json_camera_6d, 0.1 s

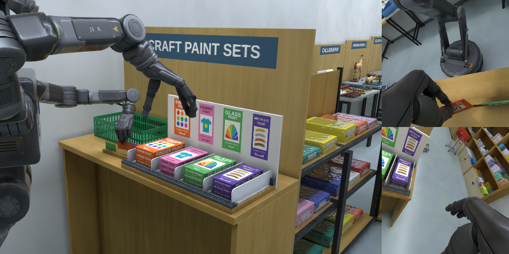R -59 -35 923, -2 96 26, 93 -8 35, 96, tips 15 -12 123, 21 106 124, 4 106 125, -13 107 122, -28 104 102. L -324 72 1739, 3 92 40, 29 -39 88, 0, tips 15 -38 124, 17 -51 125, 6 -44 66, -10 -40 59, -21 -40 53. Base. Camera 613, 2 -97 -26
{"right": {"position": [-0.059, -0.035, 0.923], "rotation": [-0.362, -0.251, 0.898, 0.932, -0.079, 0.354], "gripper": 0.096, "thumb": [0.015, -0.012, 0.123], "index": [0.021, 0.106, 0.124], "middle": [0.004, 0.106, 0.125], "ring": [-0.013, 0.107, 0.122], "little": [-0.028, 0.104, 0.102]}, "left": {"position": [-0.324, 0.072, 1.739], "rotation": [-0.958, -0.091, 0.271, 0.285, -0.388, 0.876], "gripper": 0.000, "thumb": [0.015, -0.038, 0.124], "index": [0.017, -0.051, 0.125], "middle": [0.006, -0.044, 0.066], "ring": [-0.010, -0.040, 0.059], "little": [-0.021, -0.040, 0.053]}, "base": [0.000, 0.000, 0.000]}

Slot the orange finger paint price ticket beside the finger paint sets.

{"right": {"position": [-0.060, -0.035, 0.923], "rotation": [-0.362, -0.250, 0.898, 0.932, -0.079, 0.354], "gripper": 0.096, "thumb": [0.015, -0.012, 0.123], "index": [0.021, 0.106, 0.124], "middle": [0.004, 0.106, 0.125], "ring": [-0.013, 0.107, 0.122], "little": [-0.028, 0.104, 0.102]}, "left": {"position": [-0.323, 0.063, 1.735], "rotation": [-0.963, -0.087, 0.255, 0.269, -0.389, 0.881], "gripper": 0.000, "thumb": [0.016, -0.049, 0.120], "index": [0.019, -0.039, 0.121], "middle": [0.006, -0.044, 0.064], "ring": [-0.010, -0.041, 0.057], "little": [-0.021, -0.040, 0.053]}, "base": [0.000, 0.000, 0.000]}
